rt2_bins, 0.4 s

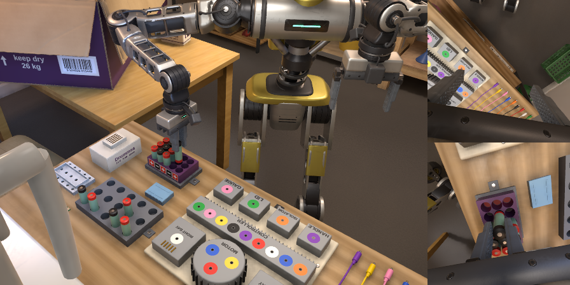R 311 -335 113, 0 0 -100, 82 -57 0, 20. L 392 99 322, 0 0 -100, 0 100 0, 110. Base. Camera 1165 -178 797, -79 -5 -62, -8 100 1

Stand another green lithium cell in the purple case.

0 127 128 107 128 128 128 223 128 128 128 128 128 128 0 128 128 128
